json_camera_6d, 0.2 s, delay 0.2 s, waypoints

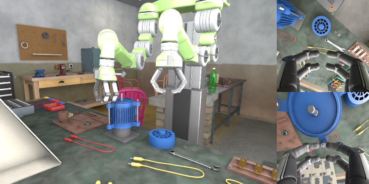R -140 45 748, -8 99 13, 60 15 -78, 14, tips 19 -15 131, 18 15 130, -18 15 131, -18 -15 131. L 106 7 650, -2 99 10, 100 3 -9, 16, tips 18 16 130, 18 -16 131, -18 -15 130, -18 15 131. Base. Camera 356, 1 -98 -18
{"right": {"position": [-0.140, 0.045, 0.748], "rotation": [0.796, -0.021, 0.605, 0.601, 0.153, -0.784], "gripper": 0.014, "thumb": [0.019, -0.015, 0.131], "index": [0.018, 0.015, 0.130], "middle": [-0.018, 0.015, 0.131], "ring": [-0.018, -0.015, 0.131]}, "left": {"position": [0.106, 0.007, 0.650], "rotation": [0.097, -0.098, 0.990, 0.995, 0.031, -0.094], "gripper": 0.016, "thumb": [0.018, 0.016, 0.130], "index": [0.018, -0.016, 0.131], "middle": [-0.018, -0.015, 0.130], "ring": [-0.018, 0.015, 0.131]}, "base": [0.000, 0.000, 0.000]}

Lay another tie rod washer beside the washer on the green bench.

{"right": {"position": [-0.142, 0.043, 0.762], "rotation": [0.977, 0.130, -0.170, -0.191, 0.176, -0.966], "gripper": 0.015, "thumb": [0.019, -0.015, 0.131], "index": [0.018, 0.016, 0.131], "middle": [-0.018, 0.014, 0.130], "ring": [-0.018, -0.014, 0.130]}, "left": {"position": [0.106, 0.008, 0.649], "rotation": [0.097, -0.098, 0.990, 0.995, 0.031, -0.094], "gripper": 0.016, "thumb": [0.018, 0.015, 0.131], "index": [0.018, -0.016, 0.131], "middle": [-0.018, -0.015, 0.130], "ring": [-0.018, 0.015, 0.130]}, "base": [-0.001, 0.000, 0.000]}
